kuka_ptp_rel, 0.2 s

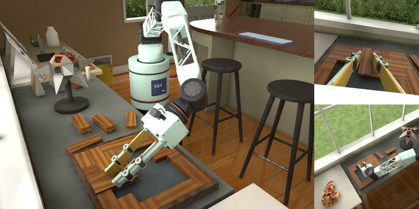R joints 22 66 59 109 -55 112, 976 -675 57, 0 -84 -54, -100 0 0, 43. Torso joints 17. Base. Camera 1561 -887 581, -77 47 -44, 53 85 -2

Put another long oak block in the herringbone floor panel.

PTP_REL {A1 -0.01, A2 0.04, A3 -0.09, A4 0.03, A5 -0.02, A6 -0.04}
GRIP(58.5)
